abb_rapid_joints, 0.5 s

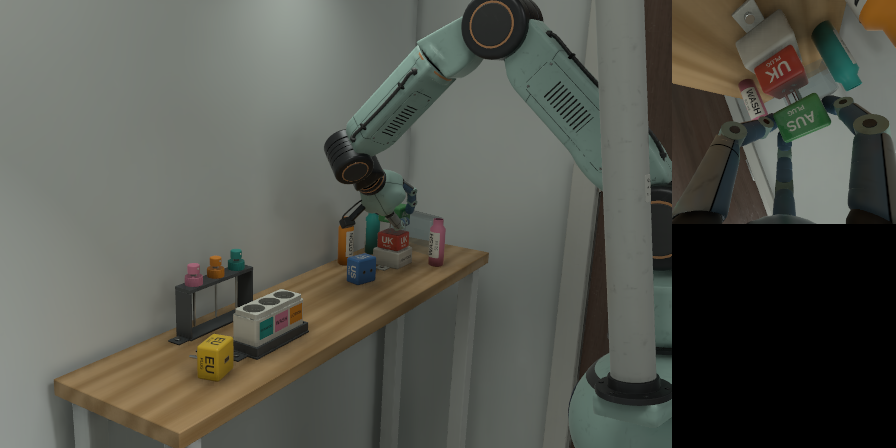R joints -15 30 98 -65 68 103, 521 -69 113, 17 -80 -57, 60 -37 71, 39, tips 0 -13 148, 48 27 148, -12 8 147. Torso joints 229. Camera -473 1055 480, 70 -66 -25, -68 -73 3
MoveAbsJ [-14.9,30.3,97.9,-65.4,68.2,103.1], vmax, fine, tool0;
g_MoveTo 39.1;
Set_thumb [0.0,-13.2,147.7];
Set_index [48.1,27.0,148.4];
Set_middle [-12.1,7.8,147.4];
Set_torso [229.2];

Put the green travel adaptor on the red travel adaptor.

MoveAbsJ [-14.8,31.9,98.1,-66.1,67.4,104.8], vmax, fine, tool0;
g_MoveTo 24.5;
Set_thumb [0.0,-11.4,147.0];
Set_index [35.5,19.6,148.0];
Set_middle [-8.8,11.1,146.8];
